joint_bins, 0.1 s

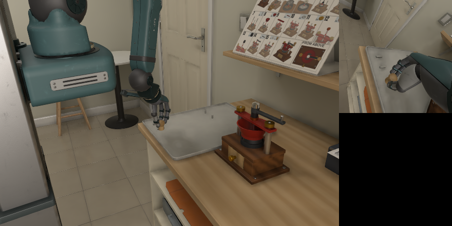R joints -31 65 131 -55 0, 378 208 67, 3 2 -100, 86 51 3, 22, tips 14 27 125, 25 63 126, 7 65 125. Torso joints 811. Base. Camera -37 -667 525, 42 81 -40, 88 -48 -4

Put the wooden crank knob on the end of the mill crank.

138 121 135 128 128 20 129 128 128 128 128 128 128 128 128 128 128 128 128
